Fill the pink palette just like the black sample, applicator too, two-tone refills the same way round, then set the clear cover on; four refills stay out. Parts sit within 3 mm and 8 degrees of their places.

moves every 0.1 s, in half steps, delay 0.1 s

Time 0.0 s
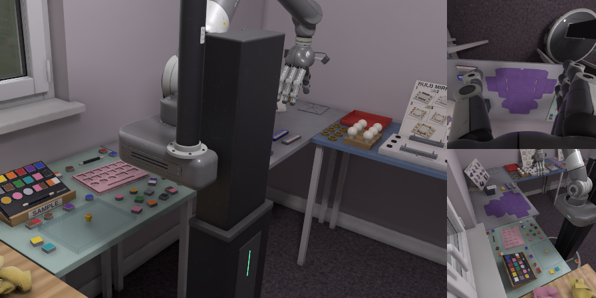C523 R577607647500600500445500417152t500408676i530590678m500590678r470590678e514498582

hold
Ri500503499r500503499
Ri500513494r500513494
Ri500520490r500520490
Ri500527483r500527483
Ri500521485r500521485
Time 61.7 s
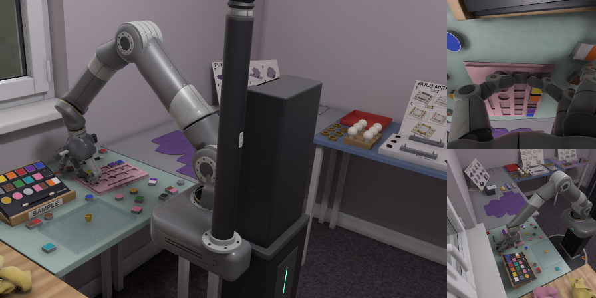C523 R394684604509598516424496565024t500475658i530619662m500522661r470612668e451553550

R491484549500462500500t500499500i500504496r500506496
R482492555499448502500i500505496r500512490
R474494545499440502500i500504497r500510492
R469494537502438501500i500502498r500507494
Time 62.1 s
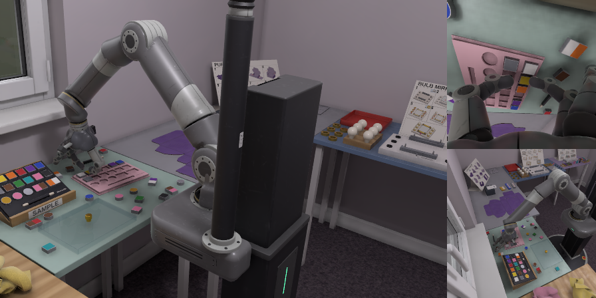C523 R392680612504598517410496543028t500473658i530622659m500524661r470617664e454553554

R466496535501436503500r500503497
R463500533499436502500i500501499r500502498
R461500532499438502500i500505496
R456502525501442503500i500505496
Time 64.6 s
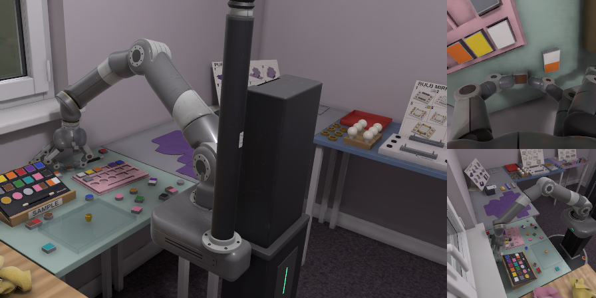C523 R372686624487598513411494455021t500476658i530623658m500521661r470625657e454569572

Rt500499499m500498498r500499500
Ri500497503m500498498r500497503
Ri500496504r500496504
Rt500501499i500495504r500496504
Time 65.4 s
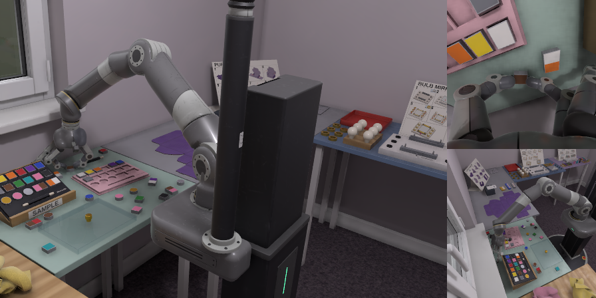C523 R372686624487598513411494455019t500476658i530621661m500518660r470617663e454569572

R500496500i500500499
R501490498i500500501
R502480497
R513476491500512500500
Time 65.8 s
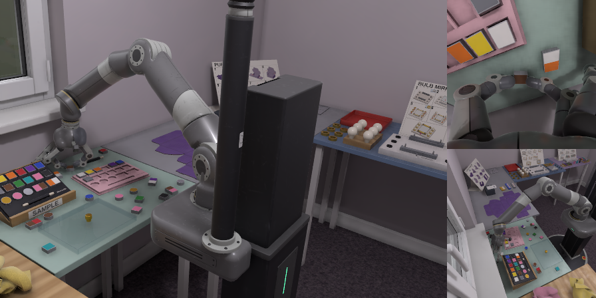C523 R372686624487598513411494455019t500476658i530619661m500518661r470618663e454568572

R531478484500530500500
R544484475500546500500i500501499
R546490475500558500500
R545494477500562500500
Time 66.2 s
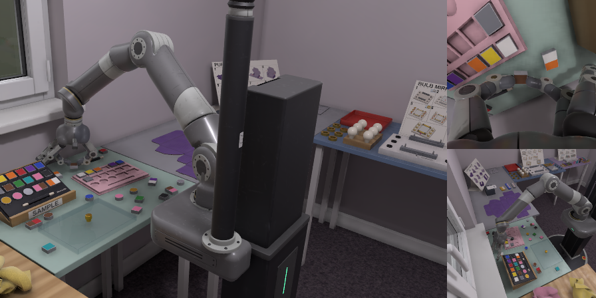C523 R378681621490598515403494475019t500476658i530618662m500518661r470618663e456561566

R545496477498562499500i500499501
R545494477498560499500
R544496475501562498500
R543500477501560498500i500501499
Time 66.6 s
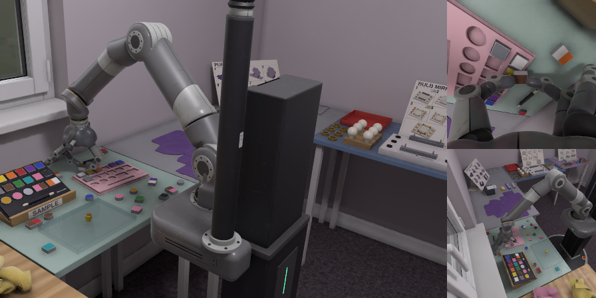C523 R388680616497598518403493522019t500476658i530619662m500518661r470618663e456554558

R542500479498554499500
R537502483498542499500
R527504486501528498500i500499500
R516504489501516498500
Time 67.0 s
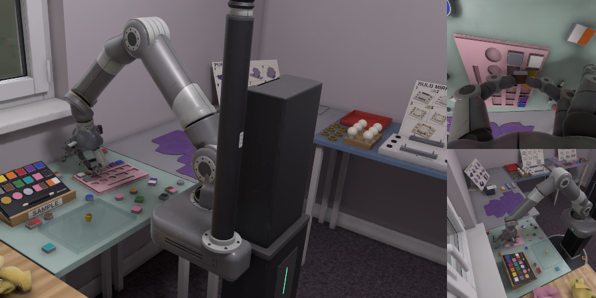C523 R397680611505598517419494559019t500476658i530619662m500518661r470618663e455550552

R508502495
hold
hold
hold
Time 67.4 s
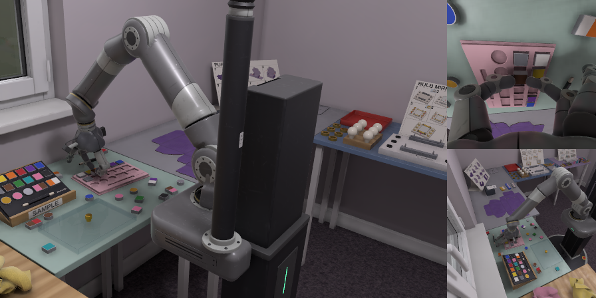C523 R400680610507598517424494564019t500476658i530618662m500518661r470618663e455550550

R500506500500502500500
R500510500500504500500
R500512500500504500500
R500510500
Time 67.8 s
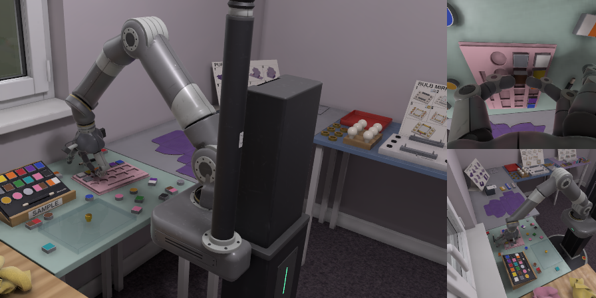C523 R400682610507598517425494566019t500476658i530618662m500518661r470618663e454550551

R500510500
R500510500
R500510500
R500508500t500501500m500499499r500502498
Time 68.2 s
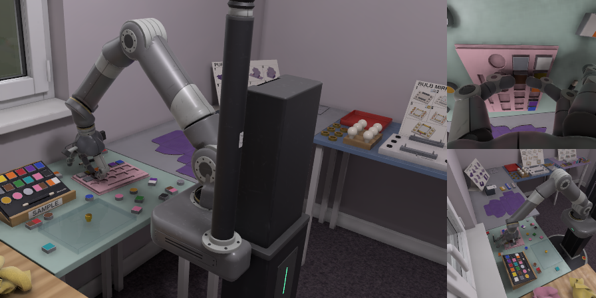C523 R400684610507598517425494566019t500476658i530618662m500518661r470618663e453552551

Rr500501499
Rt500499500m500501500r500501500
Rt500498500m500503500
Rt500497500
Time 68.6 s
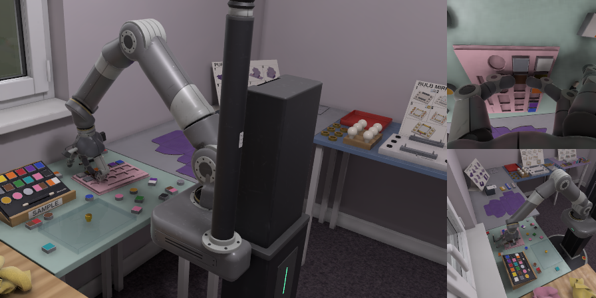C523 R400685610507598517425494566020t500476658i530618662m500519660r470617664e453552551

Rt500499500i500503498m500503500r500504497
Rt500501500i500505496r500505496
Ri500505496r500505496
Rr500503497
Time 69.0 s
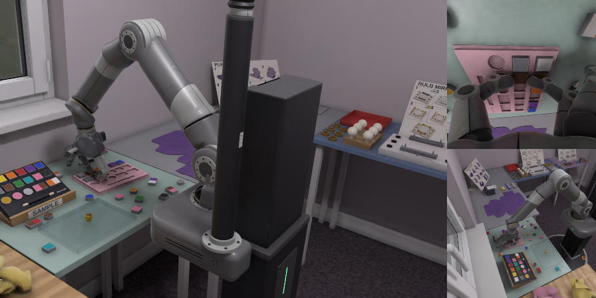C523 R400685610507598517425494566024t500474658i530621659m500522660r470622660e453552551

Ri500502498
Rr500502498
Ri500501499
R499488497
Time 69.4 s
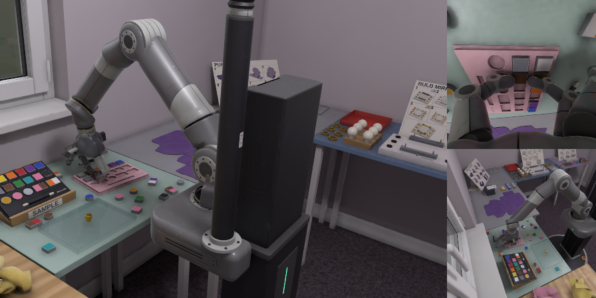C523 R400685610507598517425494566024t500475658i530624657m500522660r470624657e453552551

R504476493t500499500m500502500
R529474476499496502500
R559482459495490504500
R577486452491482506500t500499500
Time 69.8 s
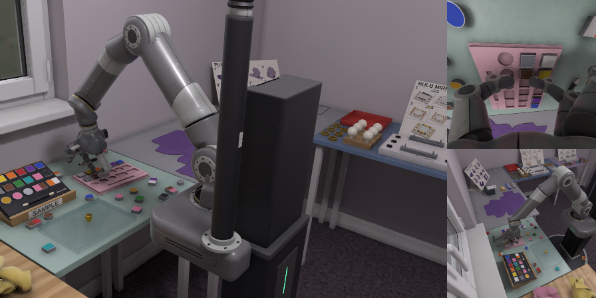C523 R404681606506598517424493564026t500475658i530624657m500524661r470625657e456548549

R581488449489474510500
R579492450486470510500
R572494453485470509500
R566496459483470508500
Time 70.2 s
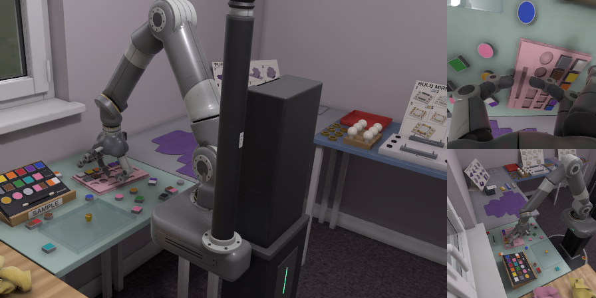C523 R421679595496599509413492548027t500474658i530624657m500524661r470625657e472537547

R562498461481468507500
R559500462482468505500
R558504463482470505500
R556506464481470504500
